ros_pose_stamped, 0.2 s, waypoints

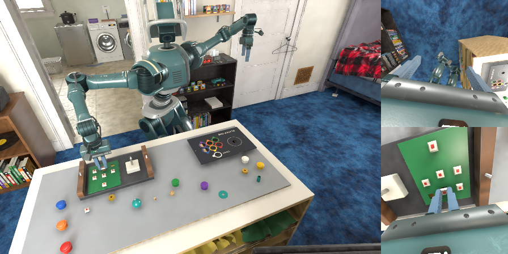R 87 -611 915, 1 0 -100, -62 -79 -1, 14. L 370 347 1172, 0 0 -100, 50 -86 0, 110. Base. Camera 761 -941 1573, -43 69 -58, 85 52 -2
right_pose: {position: {x: 0.0873, y: -0.6112, z: 0.9148}, orientation: {x: -0.945, y: 0.327, z: -0.005, w: 0.001}}
right_gripper: {position: 0.0143}
left_pose: {position: {x: 0.3704, y: 0.3467, z: 1.1724}, orientation: {x: 0.966, y: 0.260, z: 0.000, w: 0.002}}
left_gripper: {position: 0.1100}
base: {forward: 0.0000, left: 0.0000, turn_left: 0.000}

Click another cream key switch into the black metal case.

right_pose: {position: {x: 0.0873, y: -0.6112, z: 0.9043}, orientation: {x: -0.945, y: 0.326, z: -0.005, w: 0.000}}
right_gripper: {position: 0.0003}
left_pose: {position: {x: 0.3707, y: 0.3471, z: 1.1726}, orientation: {x: 0.967, y: 0.257, z: 0.000, w: 0.000}}
base: {forward: -0.0003, left: -0.0001, turn_left: 0.000}
